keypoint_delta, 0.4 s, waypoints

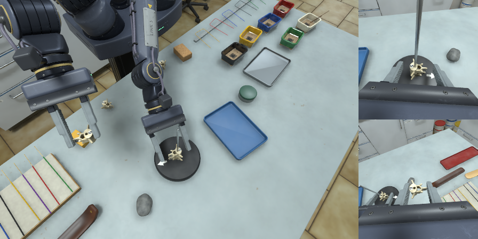R -183 372 174, 30 64 -70, -92 0 -40, 39. L -4 550 213, 33 57 -75, -91 0 -41, 70. Camera 611, 1 87 50, 100 -2 0

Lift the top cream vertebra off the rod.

R500500500496500498505500502 L502501497531499514466499484
